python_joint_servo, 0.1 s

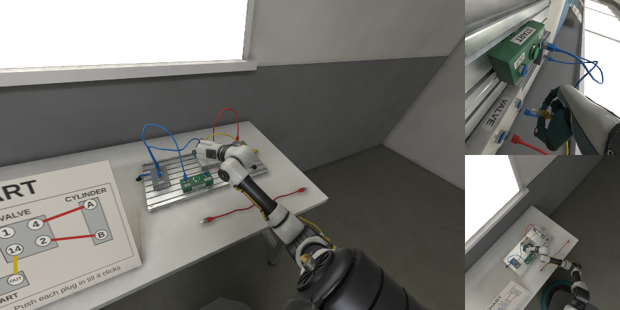R joints 14 35 111 36 -41 -74, 605 -375 103, 83 -43 -36, 46 89 2, 3, tips 18 34 106, 20 59 108, 6 45 63, -10 43 56, -22 42 51. Torso joints 259. Base. Head -41 36. Camera 111 -62 565, 55 -53 -65, -65 -76 7
arm.servo_j([0.240, 0.613, 1.942, 0.635, -0.709, -1.295])
arm.gripper.move(0.003)
arm.move_thumb(0.018, 0.034, 0.106)
arm.move_index(0.020, 0.059, 0.108)
arm.move_middle(0.006, 0.045, 0.063)
arm.move_ring(-0.010, 0.043, 0.056)
arm.move_little(-0.022, 0.042, 0.051)
torso.move(0.259)
base.move(0.000, 0.000, 0.000)
head.move(-0.715, 0.620)

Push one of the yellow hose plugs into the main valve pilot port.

arm.servo_j([0.214, 0.598, 1.920, 0.644, -0.639, -1.371])
arm.gripper.move(0.000)
arm.move_thumb(0.020, 0.043, 0.101)
arm.move_index(0.020, 0.049, 0.103)
arm.move_little(-0.021, 0.041, 0.052)
